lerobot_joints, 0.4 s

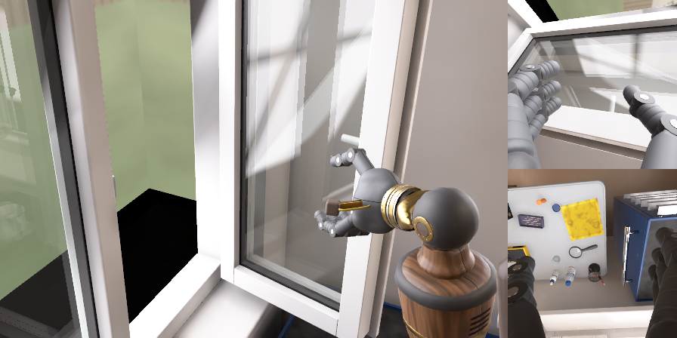R joints -6 144 118 -41 62 108, 436 -370 1299, 0 0 -100, 0 100 0, 126, tips 0 -75 145, 23 74 147, 0 74 147, -23 74 147. L joints 60 -16 125 112 103 -20, 531 357 1504, 59 74 -31, 35 12 93, 69, tips 0 44 145, 23 -43 147, 0 -43 146, -23 -43 147. Torso joints 872. Camera -221 158 1931, 81 37 -46, 42 -91 2
{"right_j1.pos": -5.8, "right_j2.pos": 144.2, "right_j3.pos": 117.7, "right_j4.pos": -41.1, "right_j5.pos": 62.4, "right_j6.pos": 107.9, "right_grip.pos": 100, "right_thumb_x.pos": 0.0, "right_thumb_y.pos": -75.3, "right_thumb_z.pos": 145.1, "right_index_x.pos": 23.0, "right_index_y.pos": 73.6, "right_index_z.pos": 146.7, "right_middle_x.pos": 0.0, "right_middle_y.pos": 73.6, "right_middle_z.pos": 146.7, "right_ring_x.pos": -23.0, "right_ring_y.pos": 73.6, "right_ring_z.pos": 146.7, "left_j1.pos": 59.6, "left_j2.pos": -16.4, "left_j3.pos": 124.9, "left_j4.pos": 112.2, "left_j5.pos": 102.9, "left_j6.pos": -20.1, "left_grip.pos": 55, "left_thumb_x.pos": 0.0, "left_thumb_y.pos": 44.2, "left_thumb_z.pos": 145.1, "left_index_x.pos": 23.0, "left_index_y.pos": -42.8, "left_index_z.pos": 146.6, "left_middle_x.pos": 0.0, "left_middle_y.pos": -42.8, "left_middle_z.pos": 146.4, "left_ring_x.pos": -23.0, "left_ring_y.pos": -43.3, "left_ring_z.pos": 147.0, "t1.pos": 872.2}

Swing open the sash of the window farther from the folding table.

{"done": true}
